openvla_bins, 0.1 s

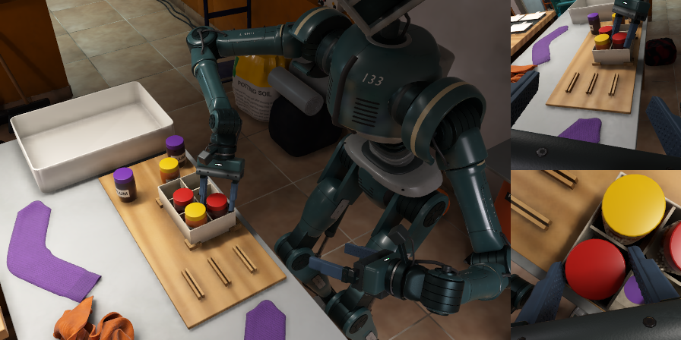R -96 84 1295, -11 96 24, -97 -15 17, 64. L 149 163 973, -74 -17 65, 66 -10 74, 110. Base. Camera 993, 0 -76 -65

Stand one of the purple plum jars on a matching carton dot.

127 118 120 128 130 130 157 128 128 128 128 128 128 255 128 128 128
